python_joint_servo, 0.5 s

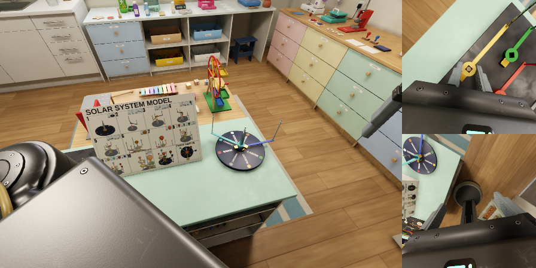R joints 156 10 -133 109 -41 52 -172, 441 -120 471, 0 0 -100, 0 -100 0, 110. L joints 98 139 -134 65 -26 3 -75, -162 844 26, 7 45 -89, 99 -16 0, 30. Torso joints 750. Base. Head 36 48. Camera 114 47 684, 54 39 -74, 59 -81 0
right.servo_j([2.716, 0.167, -2.327, 1.910, -0.719, 0.909, -3.008])
right.gripper.move(0.110)
left.servo_j([1.714, 2.427, -2.336, 1.133, -0.452, 0.048, -1.309])
left.gripper.move(0.030)
torso.move(0.750)
base.move(0.000, 0.000, 0.000)
head.move(0.629, 0.839)

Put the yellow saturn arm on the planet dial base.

right.servo_j([2.716, 0.168, -2.328, 1.911, -0.719, 0.909, -3.009])
left.servo_j([1.567, 2.464, -2.236, 1.281, -0.460, 0.061, -1.295])
left.gripper.move(0.021)
